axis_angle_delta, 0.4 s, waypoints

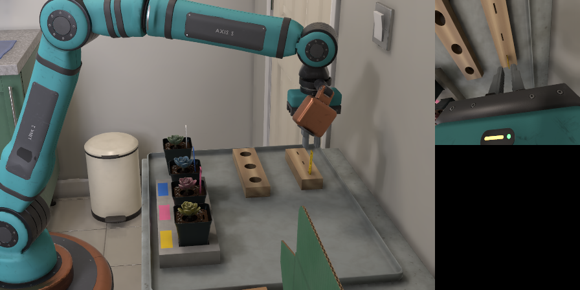R 788 -264 112, 0 0 -100, 100 -4 0, 16. Camera 395 -1440 651, 14 90 -41, 99 -15 -1

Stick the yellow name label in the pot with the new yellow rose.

position: 0.0 0.0 -2.6; rotation: -0.05 -0.99 0.10 0.2
